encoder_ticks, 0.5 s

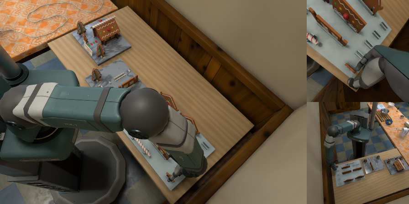R joints 16 60 95 26 -52, 504 -142 84, -48 -36 -80, 64 48 -60, 11, tips 15 21 124, 20 49 107, 6 44 68. Torso joints 827. Base. Camera 340 -249 998, 10 45 -89, 100 -5 8
2225,2730,3125,2338,1451,11,15,21,124,20,49,107,6,44,68,827,0,0,2048

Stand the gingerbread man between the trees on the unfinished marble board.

2223,2773,3099,2319,1452,11,15,21,124,19,50,107,6,44,69,827,0,0,2048
